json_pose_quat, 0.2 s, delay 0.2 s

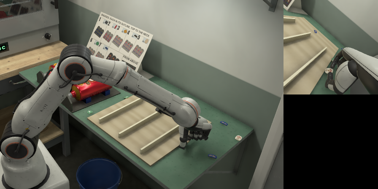R 672 -222 18, 1 2 -100, 95 32 1, 5, tips 24 48 154, 25 87 155, 9 61 93, -14 58 83, -30 58 75. Base. Camera -172 -921 949, 53 65 -55, 80 -60 7
{"arm": {"position": [0.672, -0.222, 0.018], "rotation": [0.002, -0.583, -0.812, -0.009], "gripper": 0.005, "thumb": [0.024, 0.048, 0.154], "index": [0.025, 0.087, 0.155], "middle": [0.009, 0.061, 0.093], "ring": [-0.014, 0.058, 0.083], "little": [-0.030, 0.058, 0.075]}, "base": [0.000, 0.000, 0.000]}

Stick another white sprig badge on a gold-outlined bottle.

{"arm": {"position": [0.658, -0.161, 0.093], "rotation": [0.105, -0.571, -0.814, -0.002], "gripper": 0.003, "thumb": [0.024, 0.048, 0.155], "index": [0.025, 0.086, 0.157], "middle": [0.009, 0.062, 0.101], "ring": [-0.014, 0.057, 0.090], "little": [-0.030, 0.057, 0.081]}}
